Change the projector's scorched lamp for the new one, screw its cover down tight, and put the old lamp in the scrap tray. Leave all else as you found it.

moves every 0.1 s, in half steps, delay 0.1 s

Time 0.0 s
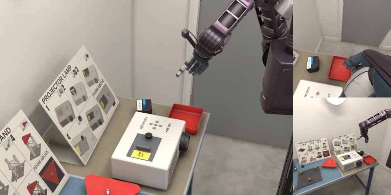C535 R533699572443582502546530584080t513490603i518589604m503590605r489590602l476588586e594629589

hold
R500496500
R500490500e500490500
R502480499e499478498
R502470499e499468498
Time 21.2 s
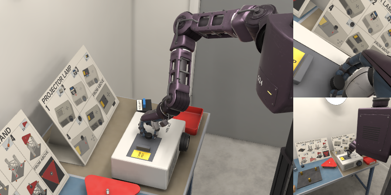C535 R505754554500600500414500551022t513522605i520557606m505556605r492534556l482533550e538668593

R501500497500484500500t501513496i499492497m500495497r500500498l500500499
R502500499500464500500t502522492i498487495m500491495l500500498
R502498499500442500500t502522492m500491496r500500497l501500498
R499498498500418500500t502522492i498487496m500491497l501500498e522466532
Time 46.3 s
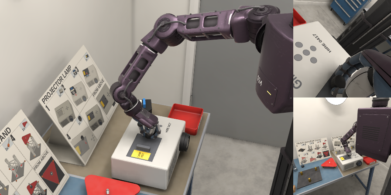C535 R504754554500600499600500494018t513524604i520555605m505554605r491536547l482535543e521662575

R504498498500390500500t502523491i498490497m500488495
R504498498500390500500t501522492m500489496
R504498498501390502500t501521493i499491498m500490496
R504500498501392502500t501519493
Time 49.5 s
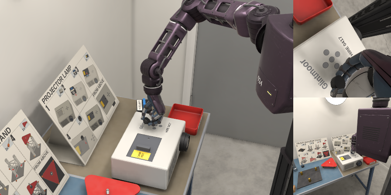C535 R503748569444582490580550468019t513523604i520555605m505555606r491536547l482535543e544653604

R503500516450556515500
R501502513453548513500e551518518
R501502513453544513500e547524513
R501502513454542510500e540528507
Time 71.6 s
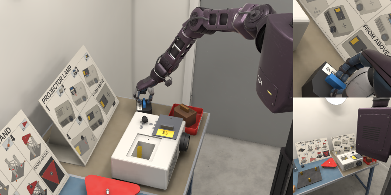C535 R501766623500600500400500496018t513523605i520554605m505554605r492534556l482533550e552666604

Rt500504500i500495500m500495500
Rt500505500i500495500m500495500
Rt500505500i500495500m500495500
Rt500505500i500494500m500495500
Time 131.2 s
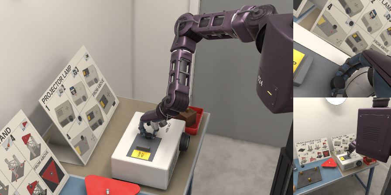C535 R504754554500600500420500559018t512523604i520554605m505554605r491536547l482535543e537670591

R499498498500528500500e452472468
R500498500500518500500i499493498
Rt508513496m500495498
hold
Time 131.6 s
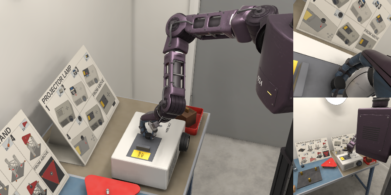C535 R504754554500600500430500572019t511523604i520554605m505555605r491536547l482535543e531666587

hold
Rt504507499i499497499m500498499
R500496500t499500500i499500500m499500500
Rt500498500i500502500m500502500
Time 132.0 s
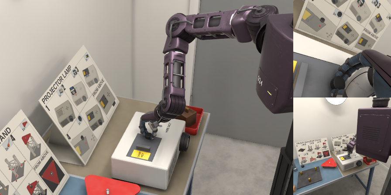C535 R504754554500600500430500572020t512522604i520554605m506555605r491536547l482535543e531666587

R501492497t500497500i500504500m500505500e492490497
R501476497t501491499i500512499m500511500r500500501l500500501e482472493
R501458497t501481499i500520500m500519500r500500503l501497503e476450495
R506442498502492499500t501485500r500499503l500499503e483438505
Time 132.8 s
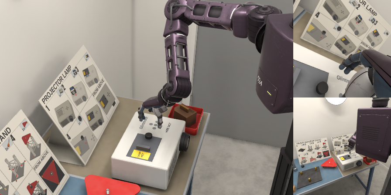C535 R507738555500600500414500551060t512502604i520576605m505575605r492535553l482533548e533652595

R527466502500432500500l500500501e592490570
R527466502500432500500r500500501e601486566
R525466503500434500500r500500501l501500501e601482555
R523466503500434500500
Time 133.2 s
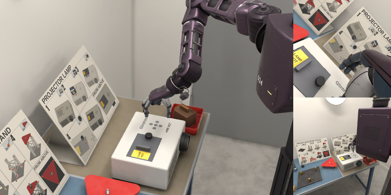C535 R512731556500600500400500510060t512502604i520576605m505575605r492535554l482533549e548650606

R523468503500438500500r500499501
R518474501500450500500
R513482499500466500500
R506492498500482500500
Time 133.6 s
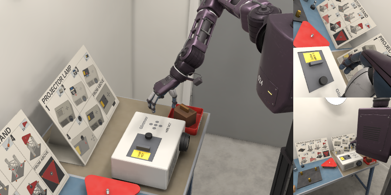C535 R517725557500600500405500469060t512502604i520576605m505575605r492534555l482533550e565645614

hold
hold
hold
R500500500
hold
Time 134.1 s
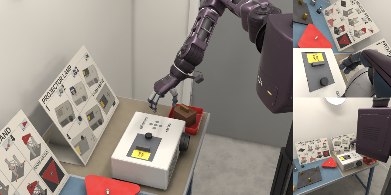C535 R517724557500600500407500464060t512502604i520576605m505575605r492534555l482533550e567644614

hold
hold
hold
hold
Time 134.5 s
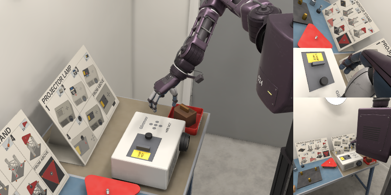C535 R517724557500600500407500464060t512502604i520576605m505575605r492534555l482533550e567644614

hold
hold
hold
hold
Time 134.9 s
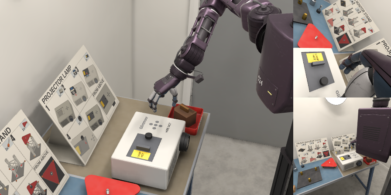C535 R517724557500600500407500464060t512502604i520576605m505575605r492534555l482533550e567644614

done
